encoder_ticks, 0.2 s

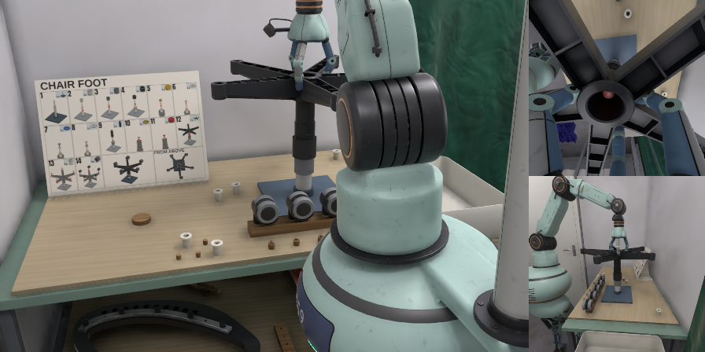R joints 99 29 88 6 64 26, -80 -535 315, 0 0 -100, -61 -80 0, 62, tips 0 -57 146, 24 18 147, -23 18 146. Torso joints 310. Base. Camera 294 576 581, -21 -89 -40, -97 24 -2
3173,2383,3048,2111,2772,2343,62,0,-57,146,24,18,147,-23,18,146,310,0,0,2048

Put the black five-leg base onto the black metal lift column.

3174,2386,3048,2112,2772,2341,47,0,-17,137,-19,-7,113,20,-4,115,310,0,0,2048
